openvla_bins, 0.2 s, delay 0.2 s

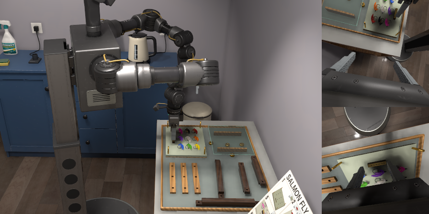R 59 129 1777, -1 87 49, -2 -49 87, 65. L 134 -83 1972, -1 100 4, -100 -1 0, 110. Base. Camera 1850, 1 -88 -48

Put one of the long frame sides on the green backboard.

146 140 106 128 97 111 88 128 128 128 128 128 128 255 128 128 128
